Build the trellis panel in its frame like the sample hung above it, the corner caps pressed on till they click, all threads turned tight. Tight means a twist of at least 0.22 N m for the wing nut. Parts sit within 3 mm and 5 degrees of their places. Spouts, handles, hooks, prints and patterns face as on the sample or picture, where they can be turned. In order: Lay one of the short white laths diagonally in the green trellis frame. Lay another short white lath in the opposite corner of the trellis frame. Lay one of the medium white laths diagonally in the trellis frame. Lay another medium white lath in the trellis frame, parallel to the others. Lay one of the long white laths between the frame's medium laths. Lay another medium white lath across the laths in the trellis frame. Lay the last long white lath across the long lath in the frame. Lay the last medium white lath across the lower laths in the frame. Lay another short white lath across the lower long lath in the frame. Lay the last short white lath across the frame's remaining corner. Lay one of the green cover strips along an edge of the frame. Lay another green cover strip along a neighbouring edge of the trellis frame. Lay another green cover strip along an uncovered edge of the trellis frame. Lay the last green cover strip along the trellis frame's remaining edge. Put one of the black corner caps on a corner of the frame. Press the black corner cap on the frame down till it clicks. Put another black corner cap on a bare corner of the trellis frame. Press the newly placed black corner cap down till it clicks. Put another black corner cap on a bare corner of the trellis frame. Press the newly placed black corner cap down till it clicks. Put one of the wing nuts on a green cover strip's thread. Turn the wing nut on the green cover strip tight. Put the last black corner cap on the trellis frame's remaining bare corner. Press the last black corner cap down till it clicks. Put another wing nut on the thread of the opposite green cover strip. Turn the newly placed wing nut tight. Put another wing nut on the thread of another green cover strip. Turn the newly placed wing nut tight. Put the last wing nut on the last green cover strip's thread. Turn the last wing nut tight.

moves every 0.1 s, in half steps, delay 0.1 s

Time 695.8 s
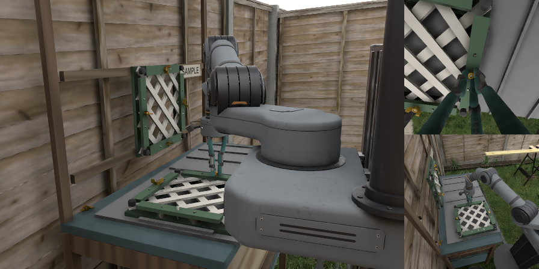C513 R511599548500600500455500589017e514495497

R498500497501582502500
R498500497500552503500
hold
hold
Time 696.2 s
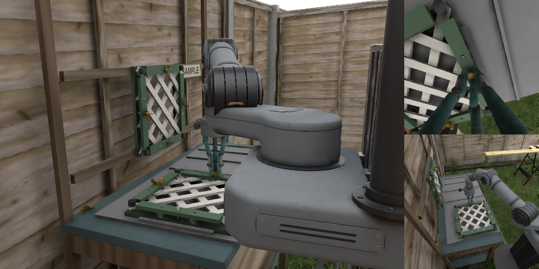C513 R511599548501600500506500600017e514497497

R496500498500504503513
hold
hold
hold
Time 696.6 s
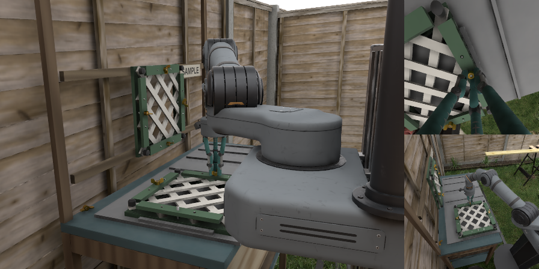C513 R511599548500600500508500600021e514497497

R499498498500502500500
R500498500
hold
hold
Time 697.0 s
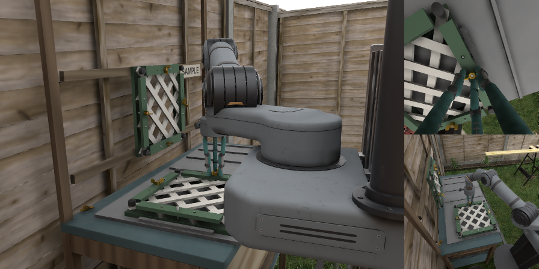C513 R511599548500600500509500600030e514497496

R500492500
R500480500
R500466500
R500458500
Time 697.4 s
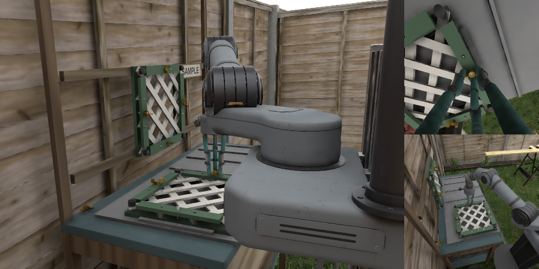C513 R511596548500600500509500600030e514495496

R500462500
R500476500
R500490500
hold
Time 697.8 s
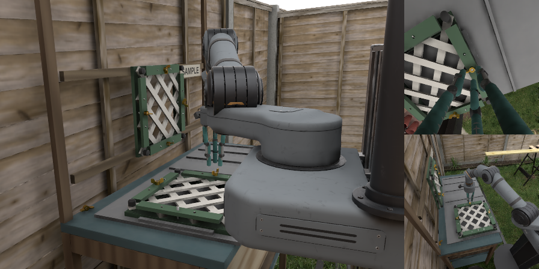C513 R511589548500600500509500600030e514491495

R500500500
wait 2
B499496501
B499487504
B498477507
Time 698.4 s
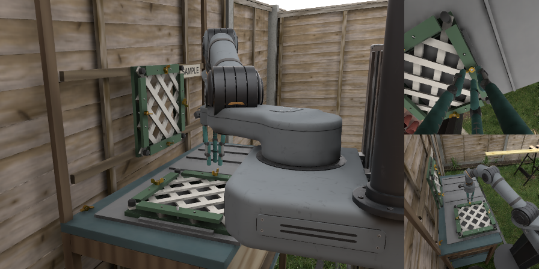C513 R511589548500600500509500600030e514490495

B497469509
B497461511
B495454514
B494447516
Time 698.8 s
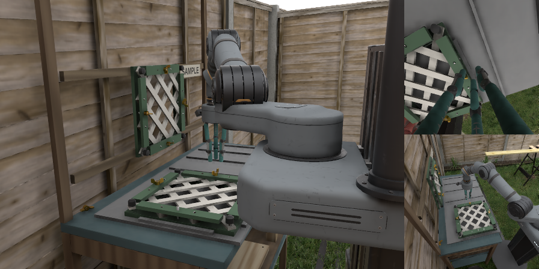C513 R512589563500600500505500600030e518490510

B493442517
B491438518
B490435519
B489433520
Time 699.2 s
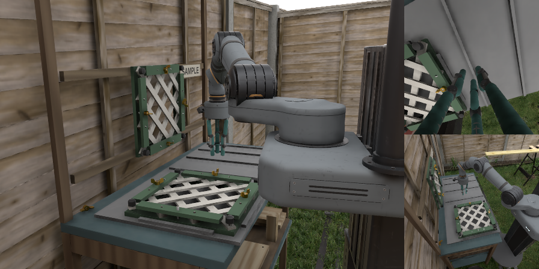C513 R515589582500600500500500600030e522490526

B488433520
R500500500 B487434520
B487436519
B486440518
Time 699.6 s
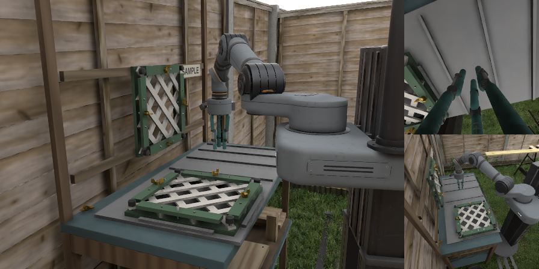C513 R518589606500600500494500600030e528490550

B486444517
B487449516
B488456514
B490463511
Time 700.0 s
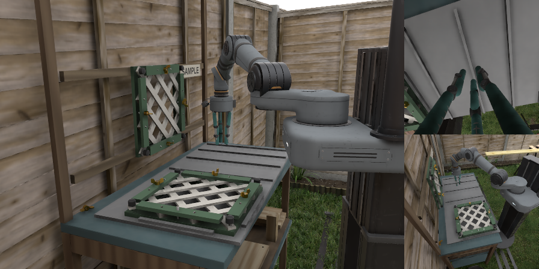C513 R521589624500600500489500599030e534490571

B491471509
B493479506
B497488504
hold
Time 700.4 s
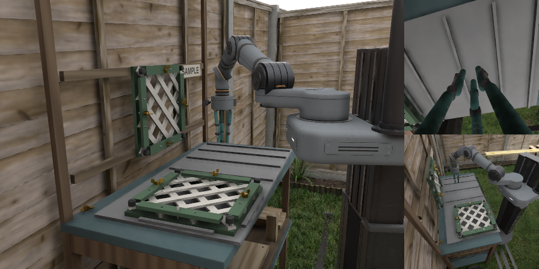C513 R523589634500600500487500599030e537490582

hold
hold
hold
hold
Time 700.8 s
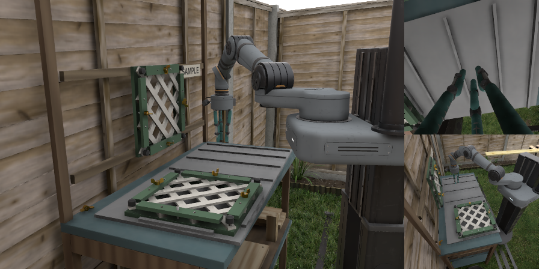C513 R522589633500600500486500599030e537490582

hold
hold
R497490492
R491484484504498502500
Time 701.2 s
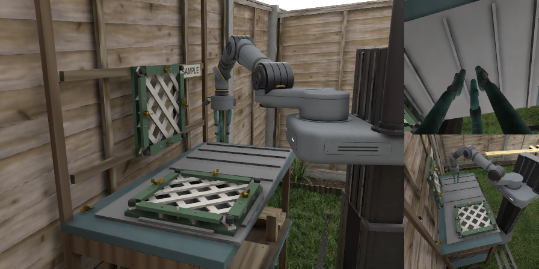C513 R522589633500600500486500599030e537490582

R473488460506496505500
R457496435510494507500
R447498420513492508500
R444498412516492508503
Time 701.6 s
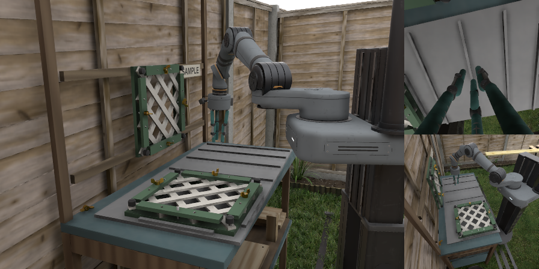C513 R515587623495600506483493598030e534483573

R443498411516490508500
R444498412514490509505
R444498412514492509500
R443500411516492508500
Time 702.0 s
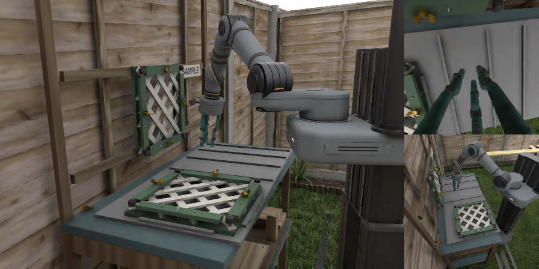C513 R503587604487598518478480595035e529475553

R443498411516490508500
R443498411515492507504
R443498411515492507500
R441498412516492508500
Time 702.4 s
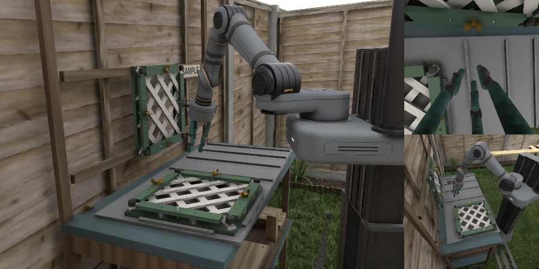C513 R490586584479594529473466590039e524470534

R441500412516492508500
R443500411517492507504
R443498411517492507500
R444498412517492507500
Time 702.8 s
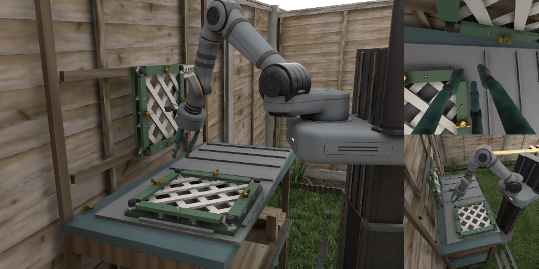C513 R477586564472588539471453583043e518469518

R443498411517492507500
R443498411516492505504
R443498411516492505500
R441498412519492506500
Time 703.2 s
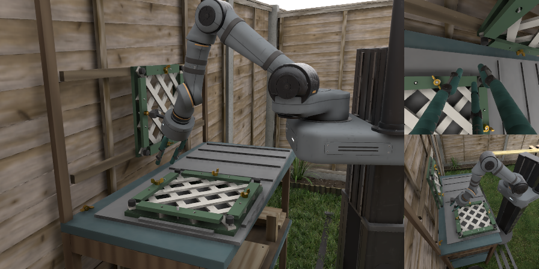C513 R465585545465580548469441575047e511471500

R443498411519494506500
R441496409519494506503
R441498409519492506500
R443498411517494507500
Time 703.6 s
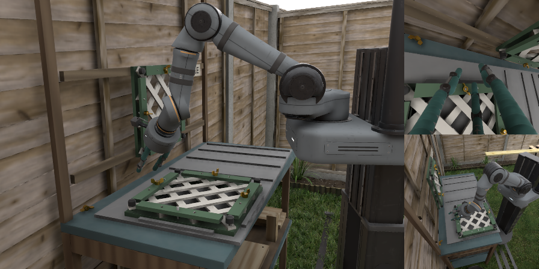C513 R452585525459571557468430563050e504477481

R443498411517494507500
R443496411519494506504
R443496411519494506500
R444498412519494506500
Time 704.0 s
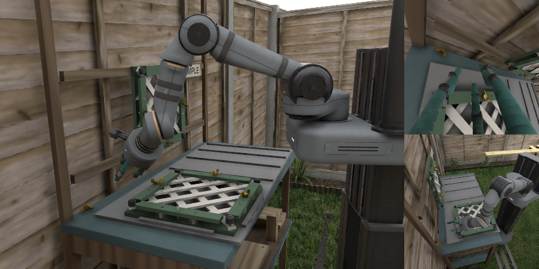C513 R439584505453560565468420551054e499485462

R444504420518496504500
R442512431516496505504
R445526461512496503500
R451538491507496503500
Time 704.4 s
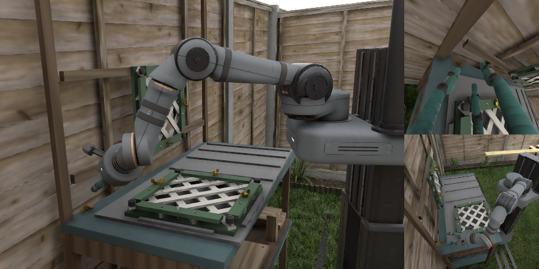C513 R427586488449549571469413539058e496499447

R461542514
R469540525501498502500
R473538527
R474538526
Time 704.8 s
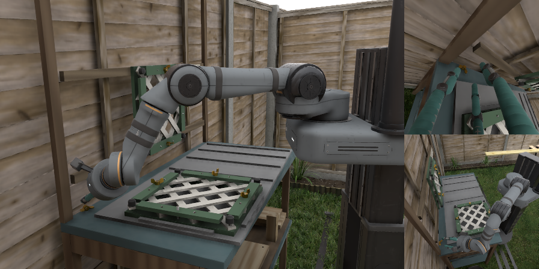C513 R419595491449547572470412536058e492513448

R474538529
R476538528
R481528521
R485518513
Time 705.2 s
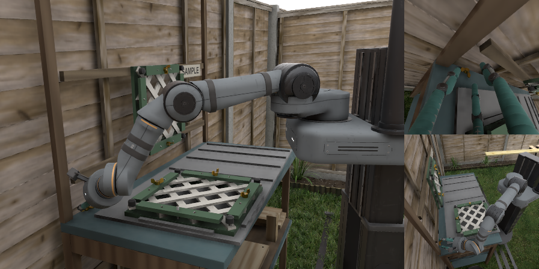C513 R413603497449547572470412536058e489523453

R493508507
R498504504
hold
hold
